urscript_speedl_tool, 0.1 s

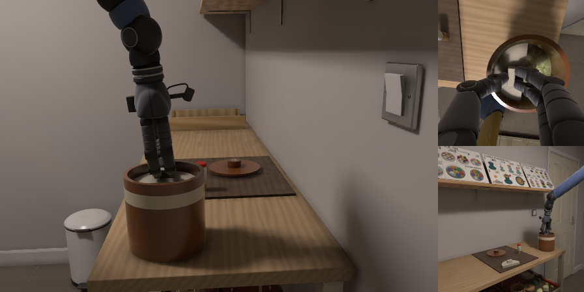R -121 236 781, 10 99 6, 11 5 -99, 9, tips 0 -16 175, 15 16 177, -15 16 177. Base. Camera 400, 0 24 97, 100 2 0

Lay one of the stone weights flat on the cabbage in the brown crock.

speedl(in_tool([-0.014, 0.000, 0.051, 0.00, 0.00, 0.00]), a=5)
rq_move(255)
set_thumb([0.000, 0.000, 0.000])
set_index([0.000, 0.000, 0.000])
set_middle([0.000, 0.000, 0.000])
set_base([0.000, 0.000, 0.00])
